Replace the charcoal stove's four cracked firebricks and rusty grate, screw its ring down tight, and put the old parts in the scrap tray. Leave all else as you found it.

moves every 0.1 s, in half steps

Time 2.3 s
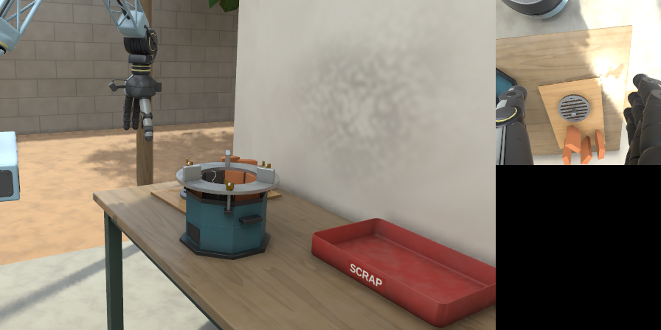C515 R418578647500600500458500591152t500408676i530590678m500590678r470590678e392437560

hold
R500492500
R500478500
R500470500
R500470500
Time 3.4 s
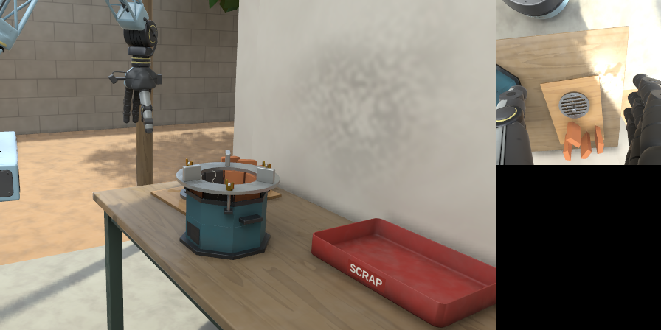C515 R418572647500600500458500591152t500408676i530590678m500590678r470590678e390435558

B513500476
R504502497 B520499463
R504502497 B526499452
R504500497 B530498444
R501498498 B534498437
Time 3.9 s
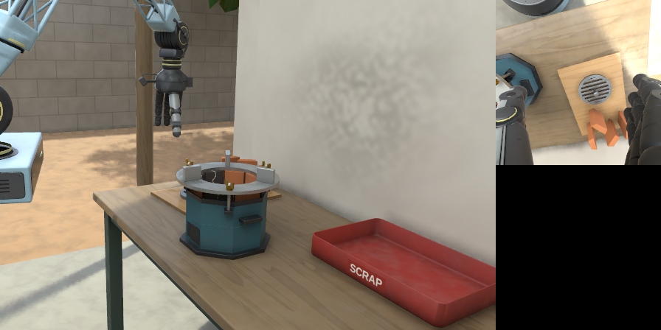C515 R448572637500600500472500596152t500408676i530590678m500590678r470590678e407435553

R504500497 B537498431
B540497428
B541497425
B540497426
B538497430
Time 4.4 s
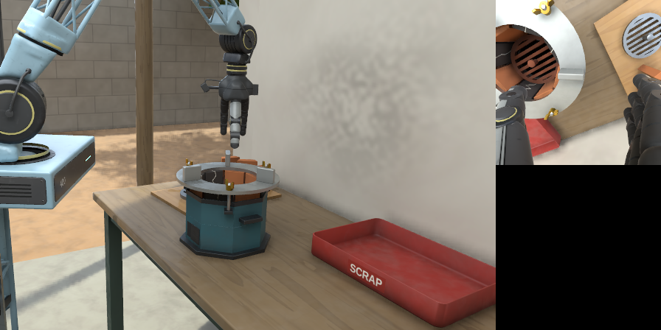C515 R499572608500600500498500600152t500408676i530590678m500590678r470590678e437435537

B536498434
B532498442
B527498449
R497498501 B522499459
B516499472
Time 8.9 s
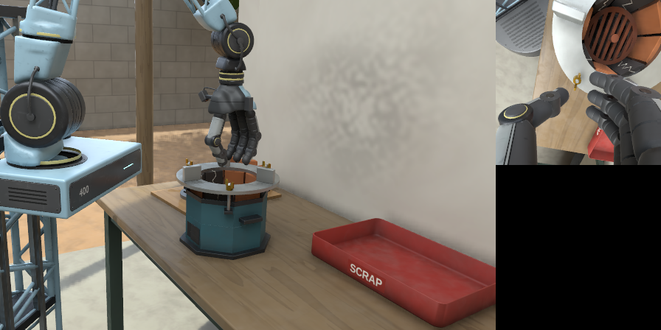C515 R493572547502600503567496574030t500472676i530525678m500525678r470525678e418420512

hold
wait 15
R501522498t500504500i500496500m500496500r500496500
R501544498t500504499i500498500m500498500r500498500
R503558499t500512496i500494498m500494498r500494498
R503558499498498499500t500502500i500498500m500498500r500498500
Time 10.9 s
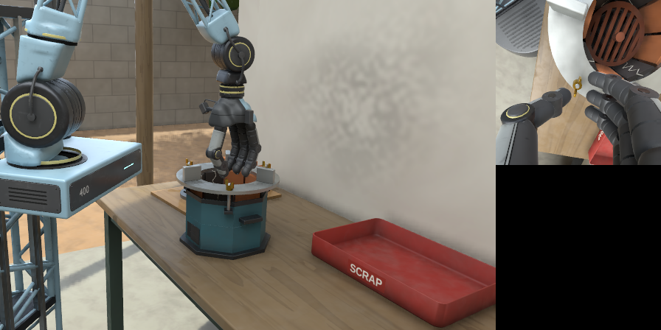C515 R494581547502600503567496574019t500479674i530521677m500521677r470521677e426422512

R500548500498494499500t500506498i500496499m500496499r500496499
R500534500500488500500t500497502i500501501m500501501r500501501
R498516499500470500500i500500501m500500501r500500501
R499504497500448500500
R500500500500428500500
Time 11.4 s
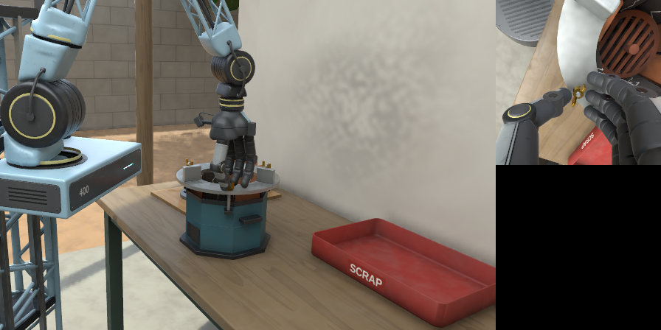C515 R494587547501600503543497590020t500478676i530521678m500521678r470521678e434424512

R500500500500418500500
R500500500502412501500
R500500500502408501500
R501500498500406500500
R500500500500408500500
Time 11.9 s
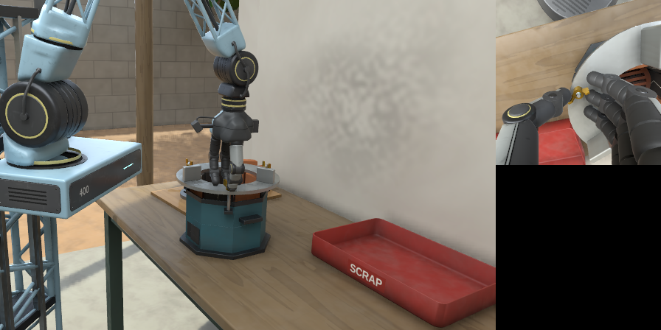C515 R494587547499600503463497593021t500477676i530521679m500521679r470521679e437425507

R500500500500408500500
R500500500502406501500m500499499
R500498500502420501500t500497500i500503500m500503499r500503500
R500498500500440500500t500493500i500507500m500507499r500507500
R500498500500464500500t500488499i500510499m500512499r500510499
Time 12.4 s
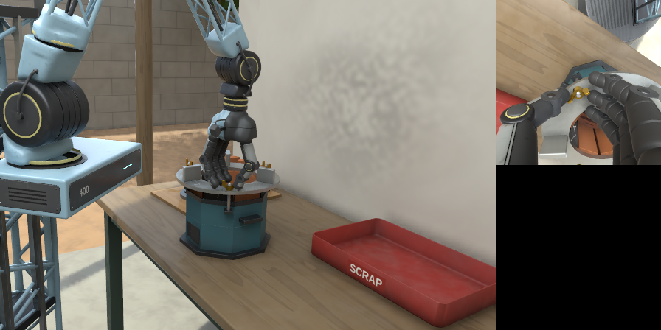C515 R494587547497600501412497548029t500473676i530525678m500525678r470525679e441427501

Rt500489499m500512499
R500500500500498500500t500493499i500505500m500506500r500505500
Rt500498500m500501501
Rt500501500m500498501
R495500502
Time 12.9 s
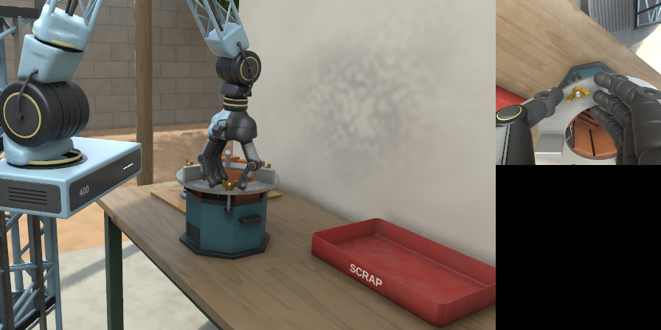C515 R493587547497600501411496545044t500465675i530531678m500533678r470531678e441427501

R484498505
R482496513500476500500
R489496517500438500500
R490498515500412500500
R484500509502404501500t500503500
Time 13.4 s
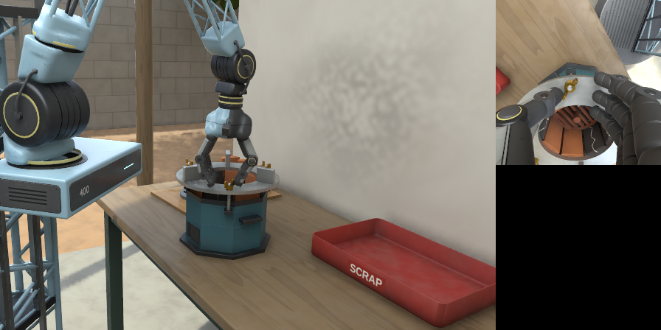C515 R490587550497600499400497500044t500464676i530531678m500532678r470531678e441427499

R472498505502428501500
R464500503500466500500t500503500
R461500497t500504500
R463500484
R475498471
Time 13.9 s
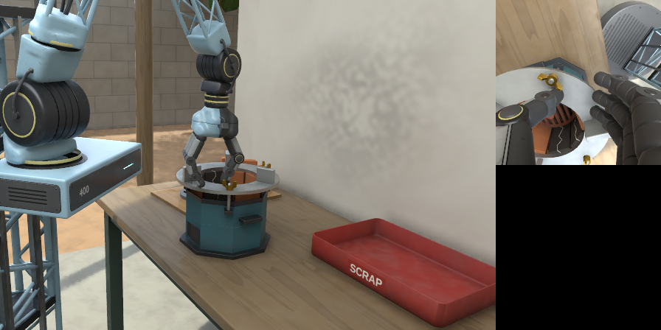C515 R481587549497600499403497476043t500465676i530531678m500532678r470531678e437425498

R486498463t500504499
R502500462
R516500463
R530500471
R538500484t500499500
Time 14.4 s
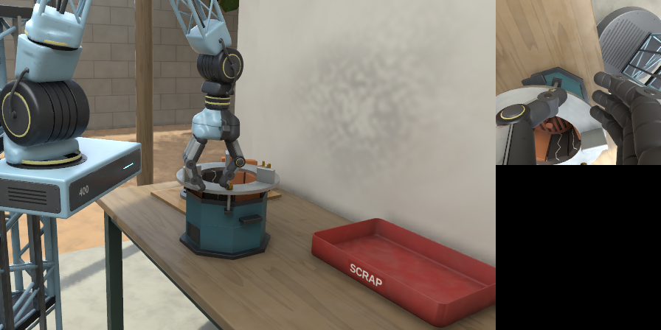C515 R483586541497600499403497476038t500470675i530531678m500532678r470531678e434425495

R540500501t500497501
R538500518t500496501
R528500529t500495501
R516500538t500494501
R499500540t500494501
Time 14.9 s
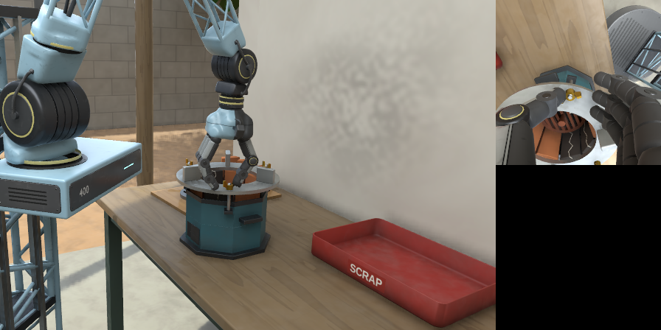C515 R491586546496600499403496477041t500467676i530531678m500532678r470531678e442428494

R483500539t500495501
R471500528
R463498514
R460498499t500501500
R463500484t500503500
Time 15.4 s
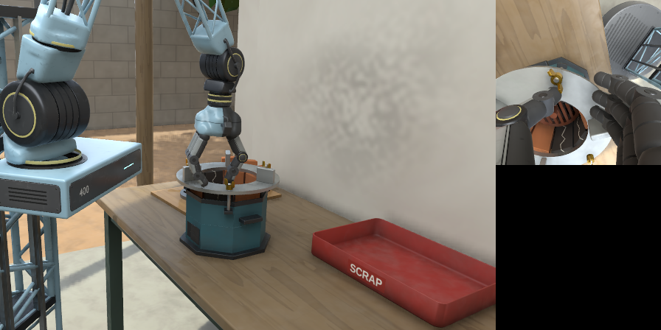C515 R483586550497600499403497477047t500462677i530531678m500532678r470531678e439426498

R474500472t500504499
R486500463t500505499
R501498460t500506499
R517500459
R530500471
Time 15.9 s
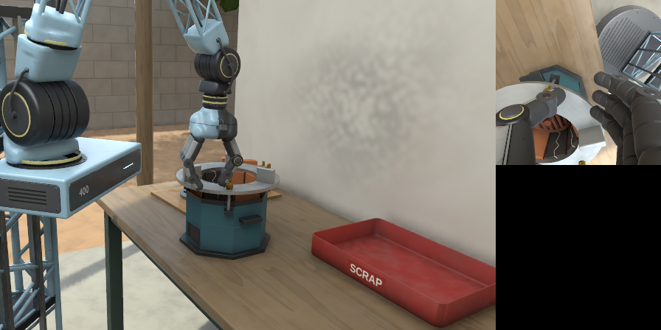C515 R482586541497600499403497476040t500469675i530531678m500532678r470531678e433424496

R538500484e519508490
R541500500e528510495
R539500517t500497501
R529500530t500495501
R517500539
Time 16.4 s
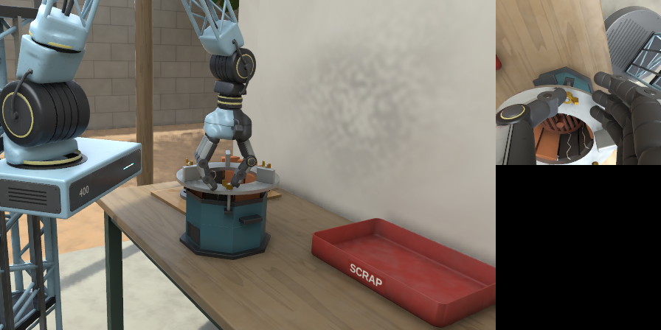C515 R490586544496600499403496477040t500469676i530531678m500532678r470531678e440427494

R501500539t500495501
R487498536t500496500
R472498526
R462500516
R462500500
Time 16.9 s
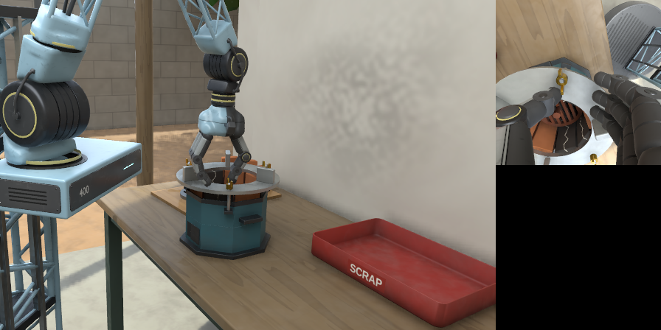C515 R485586551497600499403497477047t500462676i530531678m500532678r470531678e440426498

R465500485t500503500
R475498471
R484498462t500503499i500502500m500502500r500502500
R500500459t500502499i500503500m500503500r500503500
R516500458
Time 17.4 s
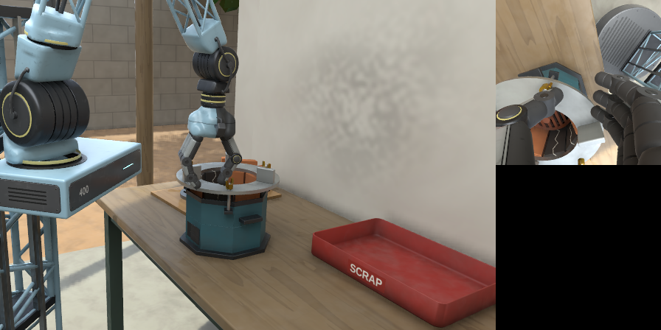C515 R480586544497600499403497476045t500464676i530533678m500533678r470533678e432424497

R530500471
R538500484
R541500500t500497501
R540500515
R533500518
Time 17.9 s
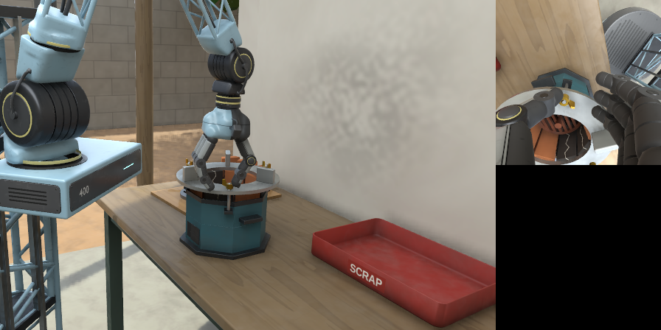C515 R490586542496600499403496477047t500464676i530534678m500535678r470534678e438426494

R530502512
R523504512
R511506526
R504506527
hold
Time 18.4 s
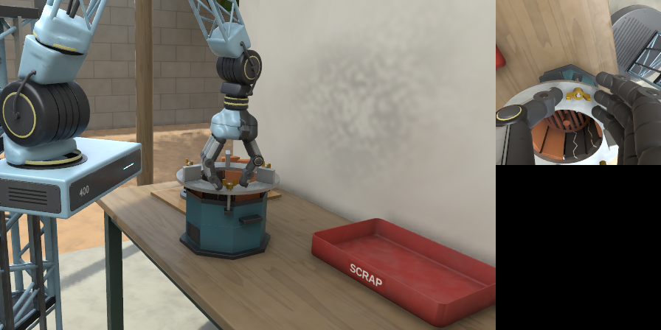C515 R494587547496600499403496477048t500464676i530534678m500535678r470534678e445429494

hold
hold
hold
R499502502500502500500t500502500i500498500m500498500r500498500
R499502502500506500500
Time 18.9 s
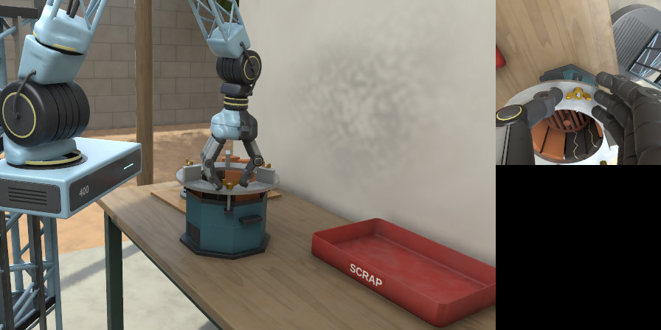C515 R494587547497600499403496478046t500464676i530533678m500534678r470533678e445429494

Rt500506498i500496499m500497499r500496499
Rt500503500i500497500m500497500r500497500
Rt500505500i500495500m500495500r500495500
Ri500496500r500496500
Rt500504500i500495500m500495500r500495500
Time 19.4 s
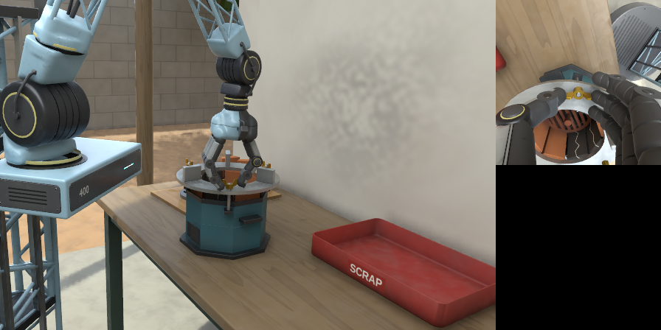C515 R494587547497600499402496480036t500470676i530528678m500529678r470528678e445429495

Rt500501500i500499500m500499500r500499500
Rt500504499i500499499m500498499r500499499
Rt500508498i500497499m500496499r500497499
Rt500511497i500496499m500494499r500496499
R500498500i500496499m500494498r500496499
R498490499t500510497i500496499m500491498r500496499
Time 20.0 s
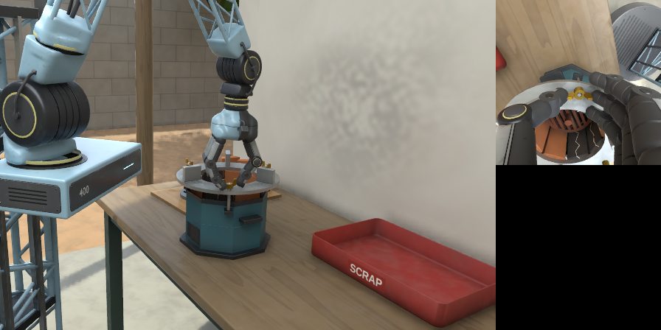C515 R494587547497600499402496479033t500473675i530523677m500530678r470523677e445429495

R498480499m500490498
R498476499
R498478499i500498500r500498500
R498486499m500488497
Rt500508498
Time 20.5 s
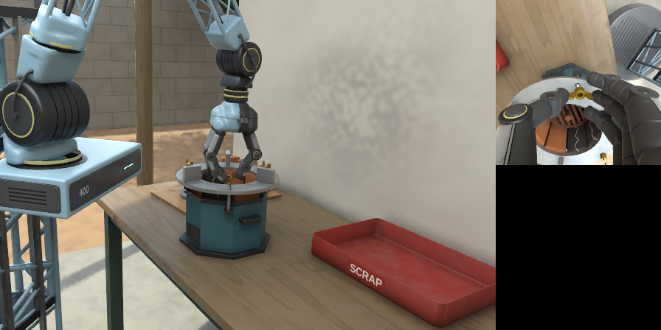C515 R494582547497600499402496479033t500474675i530520676m500530679r470520676e440427495

hold
hold
R509484505
R520468513500502500500t500507498
R546464529500504500500t500506498m500489497
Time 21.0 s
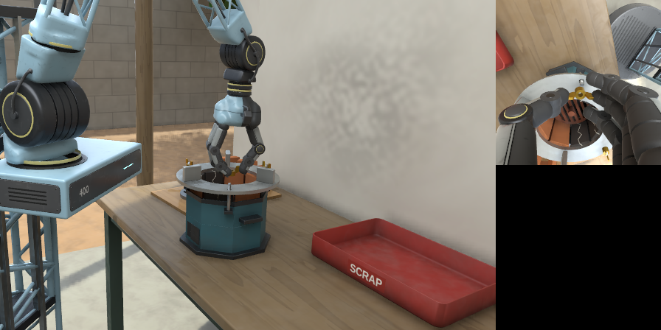C515 R496578549497600499402497480033t500474675i530520676m500530679r470520676e439426495

R570468547500506500500t500506499
R592476561500506500500t500505499i500501500r500501500
R598482567500508500500
R599490570500508500500i500501501m500490498r500501501
R600500568500508500500
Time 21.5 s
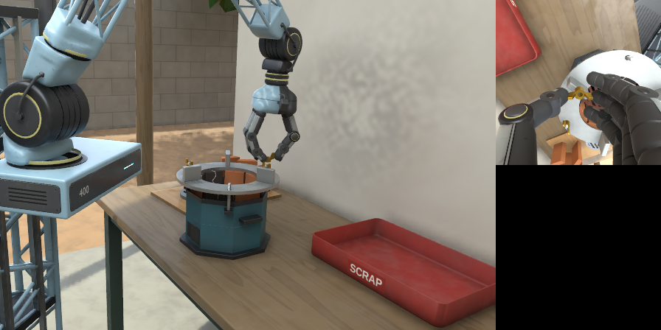C515 R518573564496600499401496486033t500473675i530520677m500530679r470520677e457435497

R598520567501508498500t500505499
R593542564501508498500m500491498
R580566557501506498500t500504499i500501500m500492498r500501500
R569584549499506497500t500503499m500493498
R558598540499506497500t500502499i500502500r500502500
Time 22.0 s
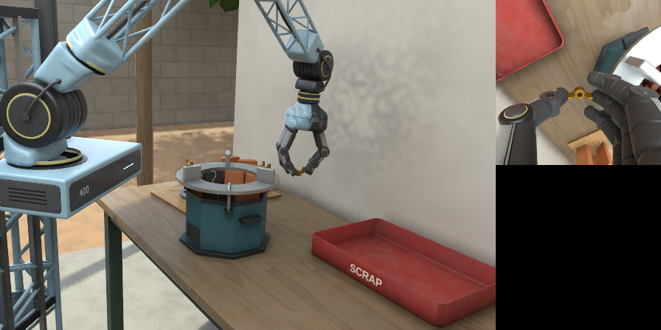C515 R542588581495600499400495493034t500473676i530521677m500530679r470521677e482453506

R550606534
R540612526502504496500t500503499m500492498
R531616522t500507498i500499500m500491498r500499500
R524618518t500510497i500497499m500490497r500497499
R518618512t500511497i500496499m500490497r500496499
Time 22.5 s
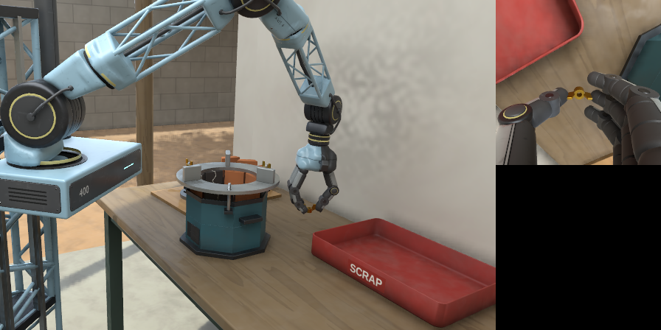C515 R552618587495600499400495496033t500473676i530521677m500529678r470521677e500473516

R511602508501502498500
R506580506t500508498i500499500m500489497r500499500
R502554501501500498500t500506498i500501500m500490498r500501500
R500536500t500504499m500491498
R498524499t500503499i500502501m500492498r500502501
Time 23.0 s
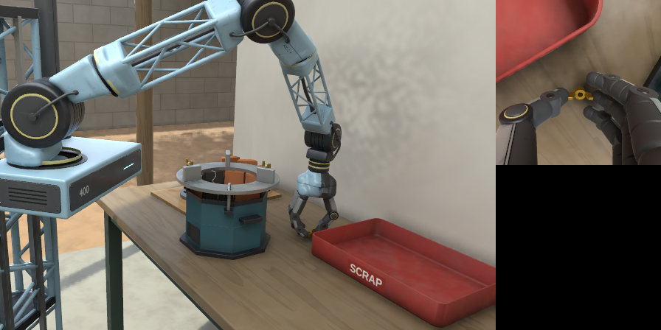C515 R553635588496600499400496497033t500474676i530520677m500530679r470520677e507486521

R498522499t500502500i500502501r500502501
R500514500
R500504500
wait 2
Rt500501500m500496500
Rt500500499m500500501
Rt500499500m500501500
Ri500501500r500501500
Rt500498501i500502500m500500499r500502500
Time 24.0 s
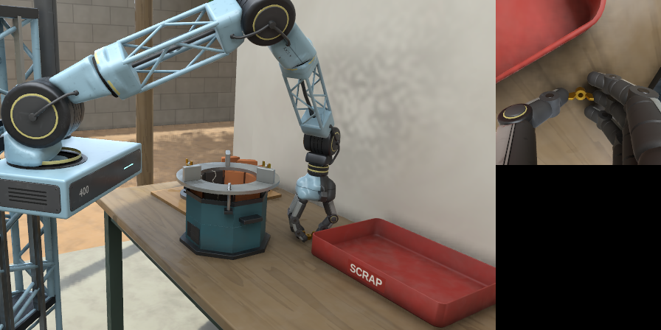C515 R553637588496600499400496497036t500473675i530522677m500532679r470522677e507487521

Rt500497501i500503500m500501500r500503500
Rt500493501i500506500m500504500r500506500
Rt500489500i500510500m500507499r500510500
Rt500487501m500505499
Rt500488501m500501500
Rt500490501m500498500
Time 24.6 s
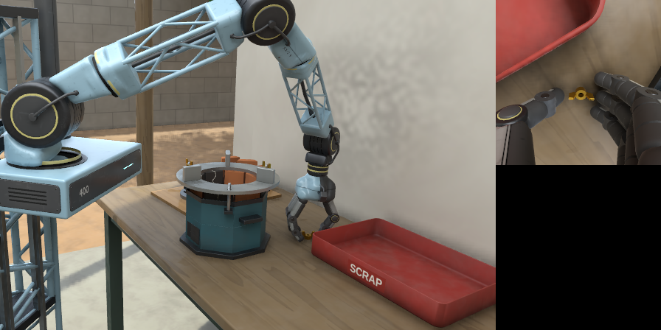C515 R553637588496600499400496496049t500465675i530532678m500538678r470532678e507487521

Rt500492501m500497500
Rm500497500
Rm500497500
R500500500t500496502
hold
R501488498t500498502
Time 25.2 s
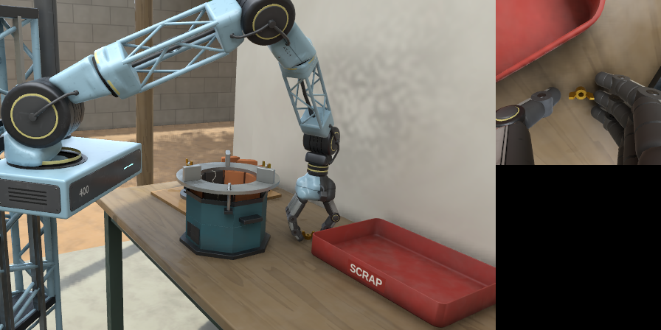C515 R553636588496600499400496496050t500461676i530533678m500534678r470533678e507487521

R501468498t500499501
R498442499500502500500t500503500
R495424502500506500500t500505499
R493406501499516502500t500505499i500498501m500496500r500498501
R490390501499526502500t500507499i500496501m500495500r500496501
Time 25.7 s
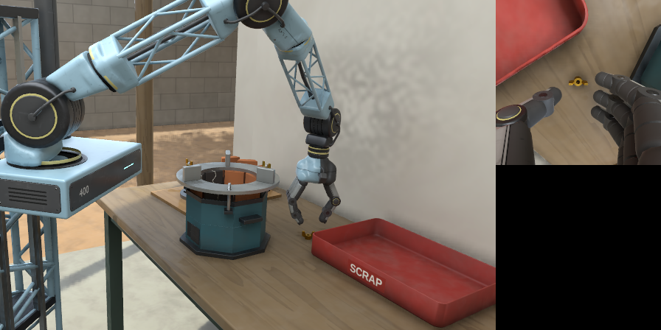C515 R553624588496600499400496500048t500462677i530533678m500534678r470533678e502477519

R482380504500536500500t500506499m500495500
R477378505500548500500t500506500i500495500m500495500r500495500
R468386508500564500500t500505500i500496500r500496500
R460396510501582503500t500501500i500499500m500499500r500499500
R451418510501592503500t500506498i500496499m500496499r500496499
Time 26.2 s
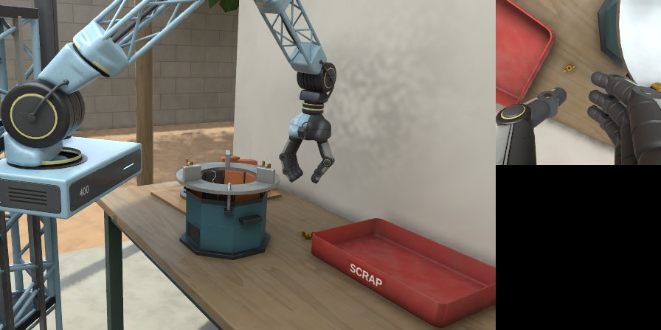C515 R545591590497600502414496551034t500470676i530527678m500527678r470527678e484455519

R454442509499596502500t500501500i500499500m500499500r500499500
R456464510499594502500t500504499i500497499m500498499r500497499
R456476510500592500500t500509498i500495499m500496499r500495499
R457482508500590500500t500500501i500501500m500501500r500501500
R457484508499588502500i500502501r500501501
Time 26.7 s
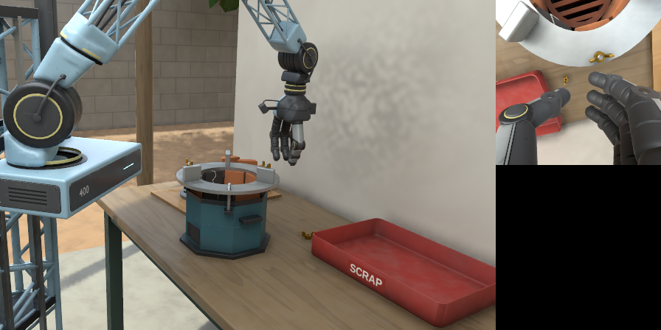C515 R533581593500600504482496598024t500476674i530523677m500523677r470523677e467442526

R456488510499588502500
R456490510498588499500i500501500r500501500
R456492510498586499500t500499500
R461494509500576500500
R472496505500560500500
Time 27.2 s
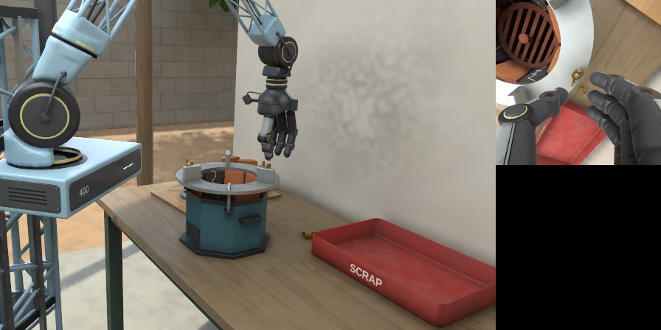C515 R522578596502600503556496583030t500472676i530526678m500526678r470525678e454436534

R483498502499538502500
R495498502
R500500500500504500500
hold
hold
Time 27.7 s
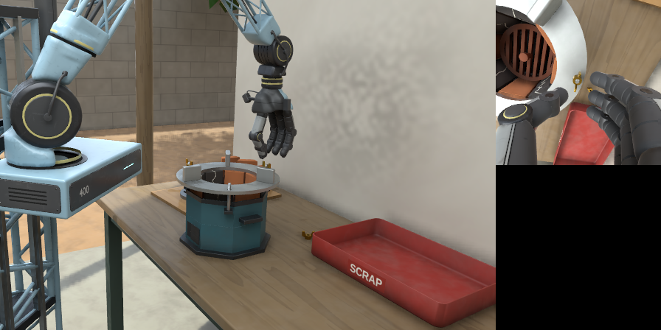C515 R520578596503600503569496572030t500472676i530526678m500526678r470525678e452435536

R495518504500496500500t500504500i500497500m500498500r500497500
R492536507500494500500t500505500i500495500m500496500r500496500
R492544507i500496500r500496500
R496538503500494500500t500503499i500499500m500499500r500499500
R498524499500476500500t500509497i500496499m500496499r500495499e515510506
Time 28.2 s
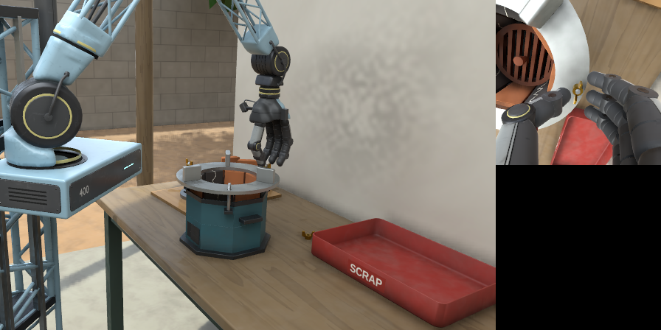C515 R519586597502600503567497574022t500477676i530522678m500522678r470522678e455437538

R500510500500454500500t500501500i500501500m500501500r500501500
R500500500502432501500t500505499i500497500m500498500r500498500
R501498498502414501500t500496502i500501501m500500501r500501501
R501500498500406500500t500497501
R500500500500404500500i500501500
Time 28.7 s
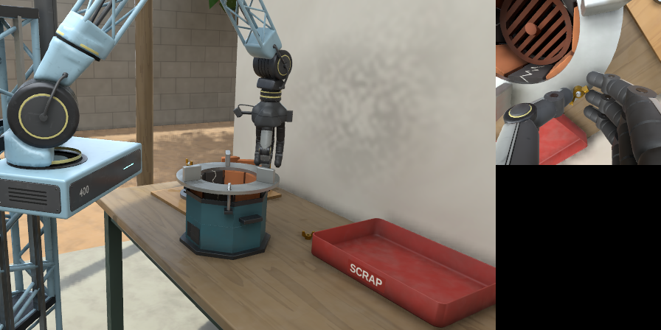C515 R519587597500600503509497600019t500479676i530521678m500521678r470521678e461439533

R500500500500404500500t500498500
R501500498502404501500t500499500
R500500500502404501500t500499500
R500500500500404500500t500498500i500501500r500501500
R500500500500418500500t500495500i500504500m500504500r500504500
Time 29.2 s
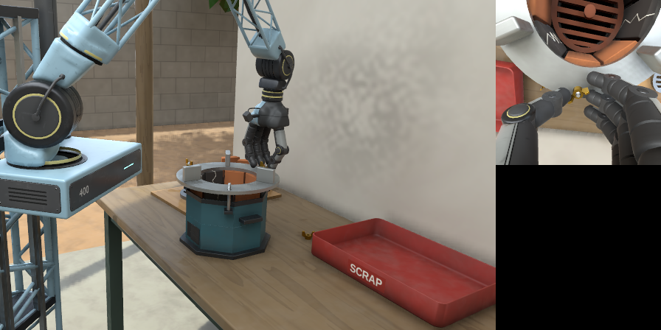C515 R518587597497600503429496570022t500476676i530521678m500521678r470521678e469443524

R500498500500438500500t500490500i500508500m500509500r500508500
R500498500500464500500t500487500i500510500m500513500r500509500
Rt500491500i500507500m500512499
Rt500497500m500504500
Rt500501500m500499500
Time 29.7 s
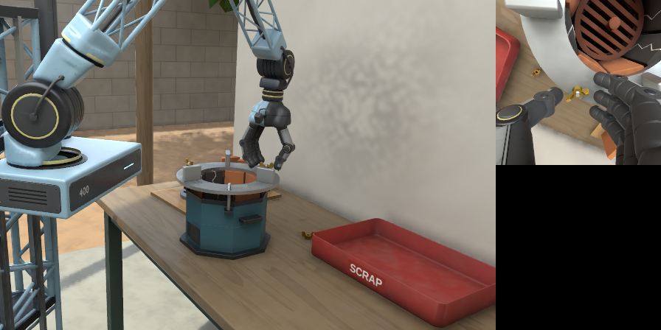C515 R519587597497600502411496546047t500464676i530531678m500535678r470531679e472444521

hold
R494500503
R485498508t500501500
R491496525500526500500
R507496545500562500500
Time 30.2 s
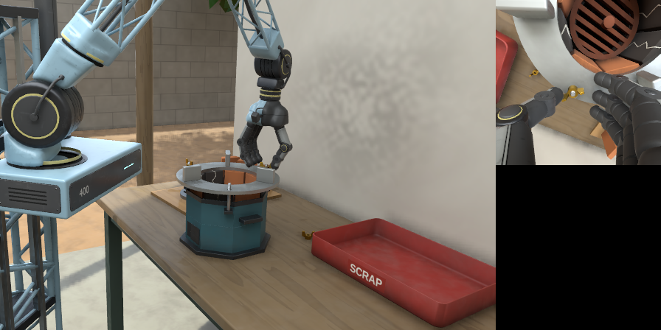C515 R517587599497600502415497552045t500464676i530531678m500532678r470531679e471444523

R511498559500584500500t500503499
R504498555500590500500
R489498537500572500500
R473498520500536500500t500504499
R463500501500510500500
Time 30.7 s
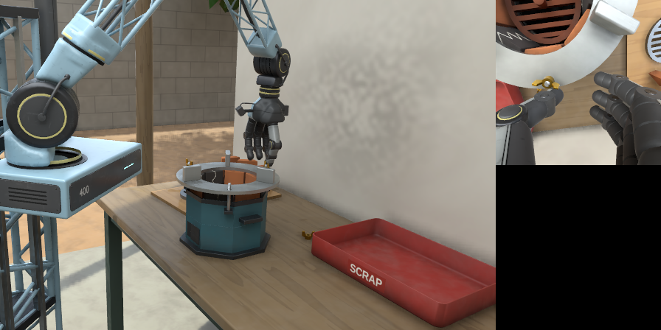C515 R516586610498600503462496592044t500465676i530531678m500532678r470531679e467444534

R461498483
R471498470t500502500
R483500461
R500500459
R514500462t500497501
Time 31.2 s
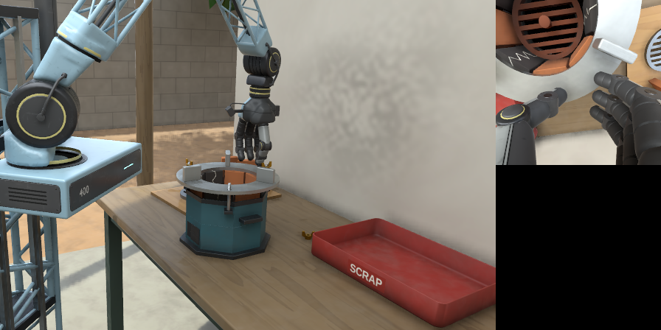C515 R511586604498600503462496592038t500471675i530531678m500532678r470531679e462440531

R528500470t500496501
R537502482500500500500t500494501
R542502498t500494501
R540500515t500494501
R528500529
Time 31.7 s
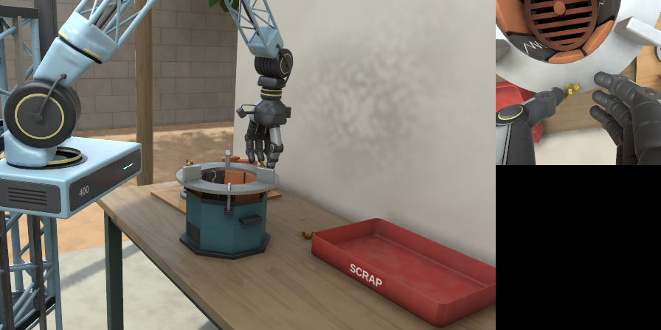C515 R519586601498600503462496592044t500465676i530531678m500532678r470531679e466442529

R514500537
R500500538
R485498535t500502500
R470498527t500503500
R463498514t500505499
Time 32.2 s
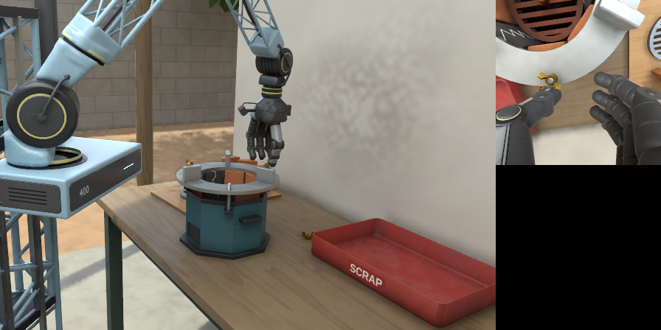C515 R518586610498600503462497592047t500462677i530531678m500532678r470531679e467444534

R460500499
R459500483t500505499
R471500470
R485500460t500502500
R502500458
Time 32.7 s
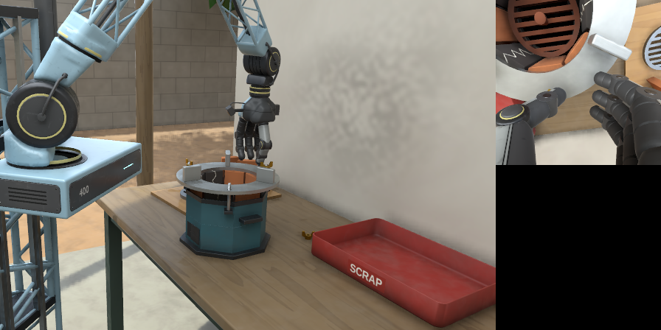C515 R510586606499600503461497592039t500470675i530531678m500532678r470531679e462440532

R515500460t500498501
R531500469t500496501
R539500483t500494501
R542500498t500494501
R538500514t500494501
